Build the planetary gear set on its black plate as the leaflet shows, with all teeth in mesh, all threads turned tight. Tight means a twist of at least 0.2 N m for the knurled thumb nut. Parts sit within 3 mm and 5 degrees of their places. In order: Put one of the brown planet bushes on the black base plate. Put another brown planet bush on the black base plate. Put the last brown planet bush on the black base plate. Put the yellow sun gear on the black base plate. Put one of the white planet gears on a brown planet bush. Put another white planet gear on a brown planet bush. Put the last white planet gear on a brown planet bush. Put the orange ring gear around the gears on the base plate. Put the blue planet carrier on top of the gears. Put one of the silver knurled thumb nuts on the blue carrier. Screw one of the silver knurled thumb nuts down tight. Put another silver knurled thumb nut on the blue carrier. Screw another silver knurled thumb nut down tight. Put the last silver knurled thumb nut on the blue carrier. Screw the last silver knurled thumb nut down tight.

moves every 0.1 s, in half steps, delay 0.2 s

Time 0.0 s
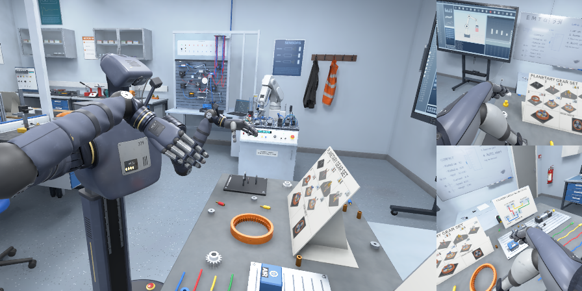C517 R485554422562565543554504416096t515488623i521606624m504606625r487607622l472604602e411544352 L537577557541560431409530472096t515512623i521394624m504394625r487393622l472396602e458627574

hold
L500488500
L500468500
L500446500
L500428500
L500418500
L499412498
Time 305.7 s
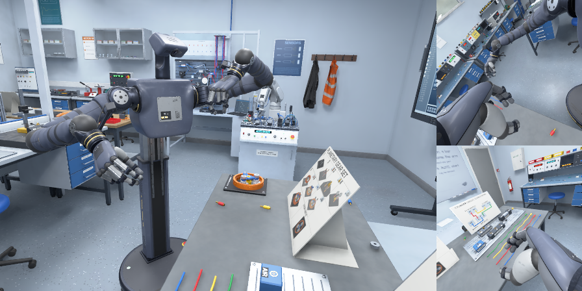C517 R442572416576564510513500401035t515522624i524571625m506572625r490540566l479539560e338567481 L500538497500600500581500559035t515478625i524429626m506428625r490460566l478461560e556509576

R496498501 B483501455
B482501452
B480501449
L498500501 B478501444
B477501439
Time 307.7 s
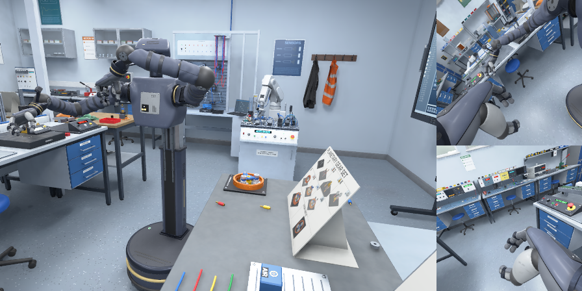C517 R284572540547564439420500440035t515522624i524571625m506572625r490540566l479539560e290567667 L383538531500600500591500459035t516478625i524429626m506428625r490460566l478461560e478509521

B469503419
B469503421
B470503423
B471503424
B472503426
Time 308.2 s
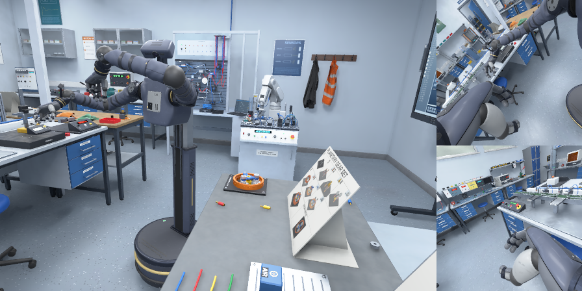C517 R270572603525564427405500468035t515522624i524571625m506572625r490540566l479539560e315567722 L361538563500600500574500433035t515478625i524429626m506428625r490460566l478461560e448509524

B473503430
B474502433
B475502436
B476502438
R501500497 B477502442
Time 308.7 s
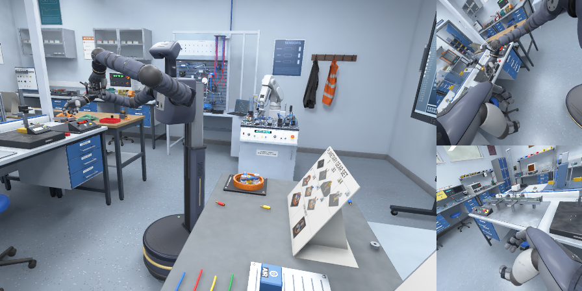C517 R275572660504564423400500496035t515522624i524571625m506572625r490540566l479539560e351567761 L351538596500600500552500415035t516478625i524429626m506428625r490460566l478461560e424509534

B479502446
B481502450
B482502454
L499500496 B484502459
R501498497 B486501464
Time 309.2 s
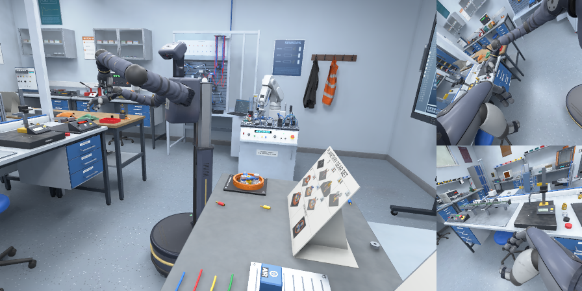C517 R290572702487564424402500518035t515522624i524571625m506572625r490540566l479539560e384567783 L350538623500600500532500405035t515478625i524429626m506428625r490460566l478461560e408509546

B487501468
R499500496 B489501471
L501500497 B491501476
B493501481
B495501486
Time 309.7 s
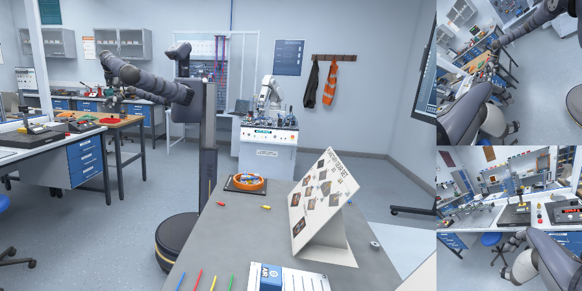C517 R303571725477564427405500530035t515522624i524571625m506572625r490540566l479539560e405567792 L352538638500600500519500402035t516478625i524429626m506428625r490460566l478461560e400509554

R499500496 B497501490
hold
B498501496
B493501495
B486501493
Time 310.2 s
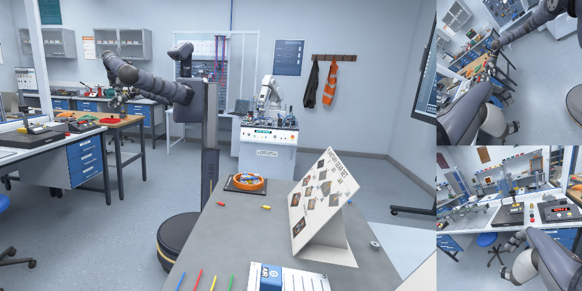C517 R307572730474564428406500534035t515522624i524571625m506572625r490540566l479539560e411567794 L354538642500600500516500401035t516478625i524429626m506428625r490460566l478461560e399509556

B480501495
R508496504501498502500 B474501497
B469501497
R501498497500500500500 B463500496
B458500495
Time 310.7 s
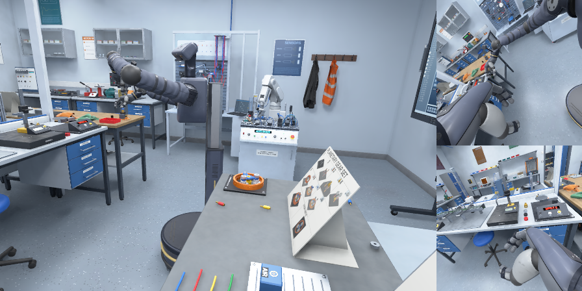C517 R321572740471564429407500538035t515522624i524571625m506572625r490540566l479539560e430567798 L363538650500600500511500401035t516478625i524429626m506428625r490460566l478461560e405509561

B454500491
B449500487
B445500486
B441500484
B438500481
